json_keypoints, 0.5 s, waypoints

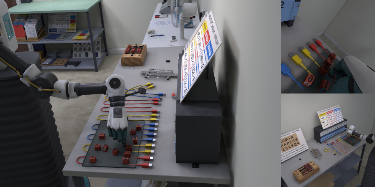R 534 -449 869, 0 0 -100, -8 -100 0, 8, tips 15 30 124, 15 63 126, 7 44 74, -10 40 66, -21 39 59. Base. Camera 535 -1360 1570, 7 87 -48, 99 -12 -7
{"arm": {"points": [534.2, -449.3, 989.2, 535.0, -434.9, 869.2, 532.8, -462.9, 869.2], "thumb": [15.3, 30.0, 124.1], "index": [15.3, 62.6, 125.6], "middle": [6.5, 43.6, 74.2], "ring": [-9.6, 39.9, 65.8], "little": [-21.4, 38.9, 59.2]}, "base": [0.0, 0.0, 0.000]}

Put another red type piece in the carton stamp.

{"arm": {"points": [534.1, -449.2, 1019.2, 534.7, -439.0, 899.2, 533.1, -458.9, 899.2], "thumb": [15.3, 36.7, 122.1], "index": [16.2, 55.1, 122.9], "middle": [6.6, 43.7, 69.5], "ring": [-9.5, 39.9, 60.9], "little": [-20.1, 38.9, 55.1]}, "base": [-0.3, -0.3, -0.001]}
